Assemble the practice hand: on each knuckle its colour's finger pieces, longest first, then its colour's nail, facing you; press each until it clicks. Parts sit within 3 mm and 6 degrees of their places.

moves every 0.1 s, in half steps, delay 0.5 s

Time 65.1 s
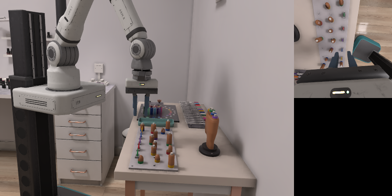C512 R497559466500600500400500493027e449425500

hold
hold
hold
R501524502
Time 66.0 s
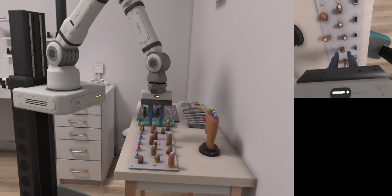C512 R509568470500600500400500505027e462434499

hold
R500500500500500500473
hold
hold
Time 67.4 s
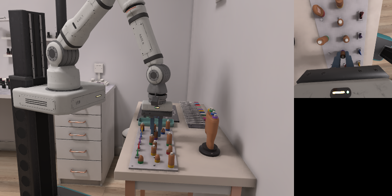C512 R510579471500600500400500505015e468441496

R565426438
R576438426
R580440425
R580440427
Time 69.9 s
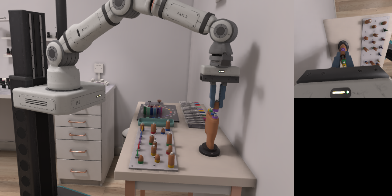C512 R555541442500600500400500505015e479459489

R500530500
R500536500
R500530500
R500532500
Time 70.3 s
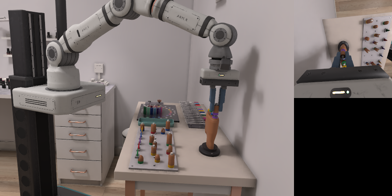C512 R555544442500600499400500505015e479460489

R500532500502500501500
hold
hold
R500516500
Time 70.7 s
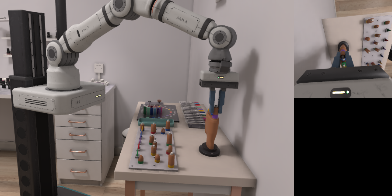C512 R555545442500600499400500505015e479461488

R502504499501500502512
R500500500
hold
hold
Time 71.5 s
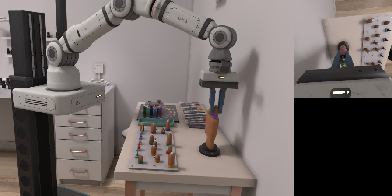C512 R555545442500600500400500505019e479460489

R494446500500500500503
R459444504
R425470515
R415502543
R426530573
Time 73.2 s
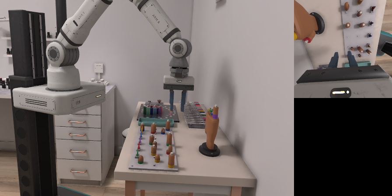C512 R528557482500600499400500505030e466434508

hold
hold
hold
hold
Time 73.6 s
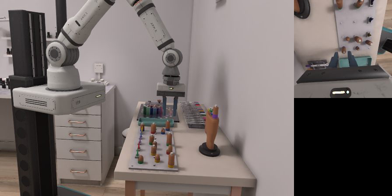C512 R524566496500600499400500505030e469434514

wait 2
R500528500
R500554500
R501562502
R501548502
R498526501
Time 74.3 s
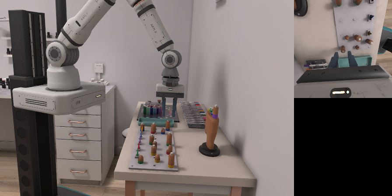C512 R523566496500600500400500505030e469434514

hold
R500500500
R500500500500502500470
R500500500
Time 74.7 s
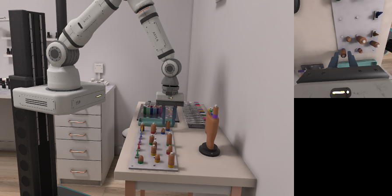C512 R524576497500600500400500505030e474439512

hold
hold
hold
hold
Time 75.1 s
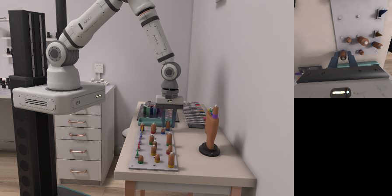C512 R523578497500600500400500505030e476442512

R500468500
R502438493
R511418467
R522418435
R531422409
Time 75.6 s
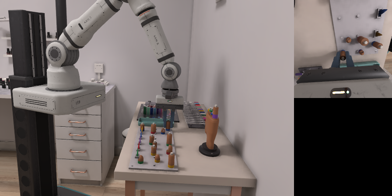C512 R523578496500600500400500506016e476442512

R534428400
R535432397
R535432397
R537432396
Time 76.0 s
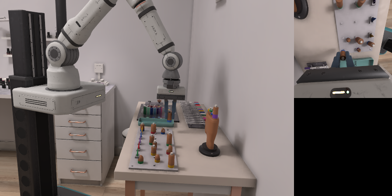C512 R524568494500600500400500505016e470436512

R540434400
R553446413
R566458429
R566476457500498500500
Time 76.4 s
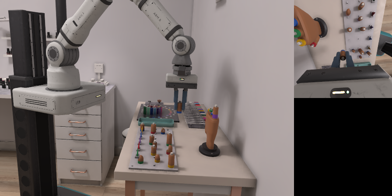C512 R532551472500600500400500506016e466435505

R554490477
R531498493
hold
hold
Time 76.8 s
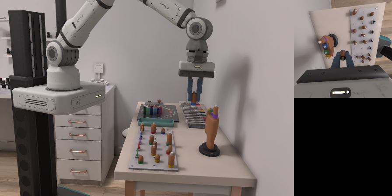C512 R541538452500600500400500506016e468440497

hold
R513506500
R525512501
R527518500
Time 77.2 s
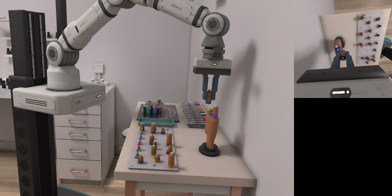C512 R550536448499600500400499505016e474450493

R521518500
R511520501
R504520501
R500518500
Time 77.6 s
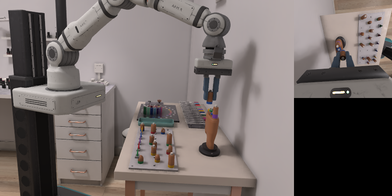C512 R551536448500600500400500505016e475451493

R498514501
R498512501
R500514500
R500518500
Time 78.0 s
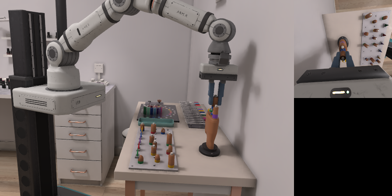C512 R556540448500600500400500505016e478456492

R500518500
R500526500
R500534500
hold
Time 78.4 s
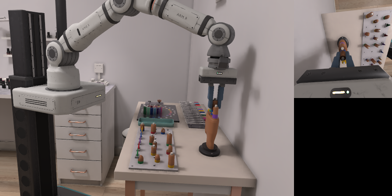C512 R556543448500600500400500505016e479457492

hold
R502516501
R502502499501500502511
R502500499
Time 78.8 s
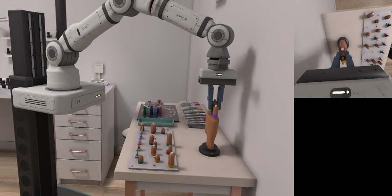C512 R555544448501600500400501505016e479457492

hold
R500498500
hold
hold
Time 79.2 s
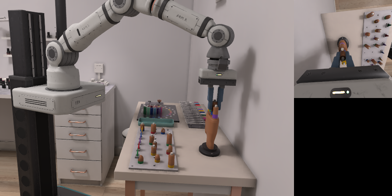C512 R555544448500600500400500505016e479457492

hold
R500470500
R494442502500500500503
R463438503
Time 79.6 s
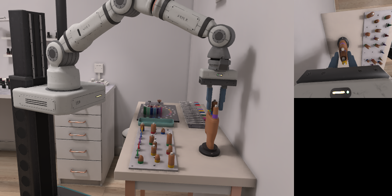C512 R556544448500600500400500505027e479457492

R426462506
R407508512
R406552521
R416586526
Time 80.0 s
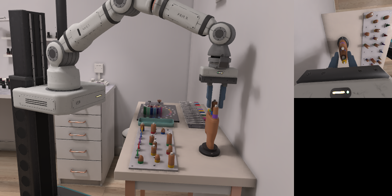C512 R556541448500600500400500505027e479457492

R427596529
R435596528
R443588524
R455570518
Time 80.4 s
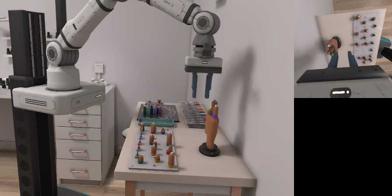C512 R544535449500600500400500505030e470444494

R471552513
R485528507
hold
hold
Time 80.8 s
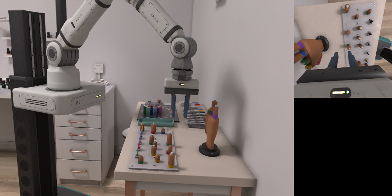C512 R527556455500600500400500505030e466440495

hold
R500518500
R500536500
R500550500
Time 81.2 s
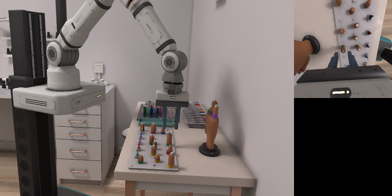C512 R521566457500600500400500505030e467441493

R500550500
R499542502
R498530501
R500514500
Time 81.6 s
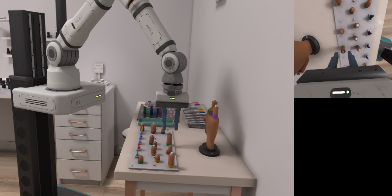C512 R521568457500600500400500505030e467442493

R500504500
hold
R500500500500502500469
R500500500
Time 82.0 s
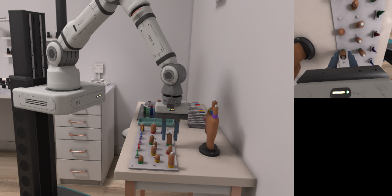C512 R521577457500600500400500505030e471447491

hold
hold
hold
hold
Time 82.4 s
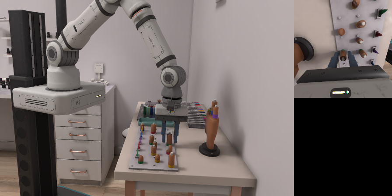C512 R521578457500600500400500505030e472449490

R502472499
R506444498
R520418496
R534406494
R546400492
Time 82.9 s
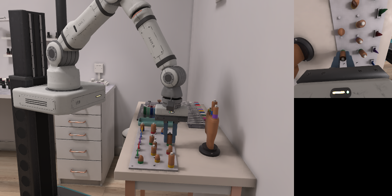C512 R521579457500600500400500506017e472449490

R550398493
R556400491
R562406491
R570424491
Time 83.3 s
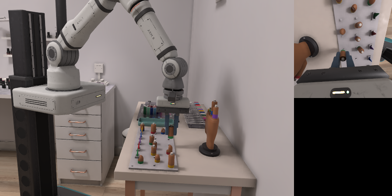C512 R523569457500600500400500506017e469444492

R573444492
R565470495
R551488497
R527498498
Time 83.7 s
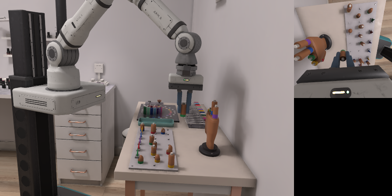C512 R533548455500600500400500506017e466439496

R510500499
hold
hold
R511508501
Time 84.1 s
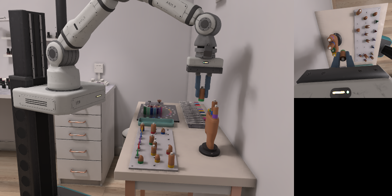C512 R547535454499600500400499506017e471444497

R523512499
R525518501500498500500
R521518500
R511520501
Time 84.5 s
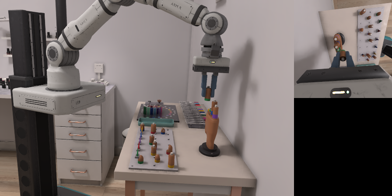C512 R551535454500600500400500506017e474447496

R504522499
R500520500
R498514501
R498510501
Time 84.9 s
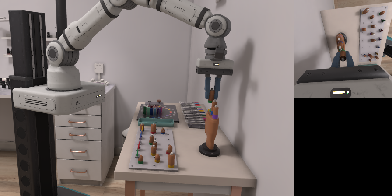C512 R554537454500600500400500506017e476451496

R500514500
R500516500
R500520500
R500530500
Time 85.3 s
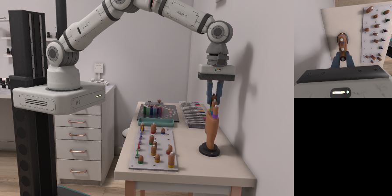C512 R556542454500600500400500505017e478453495

R500538500
R500538500
hold
hold
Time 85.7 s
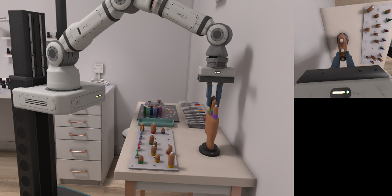C512 R556543454500600500400500505017e479454495

R500520500
R500504500501500502512
R500500500
hold
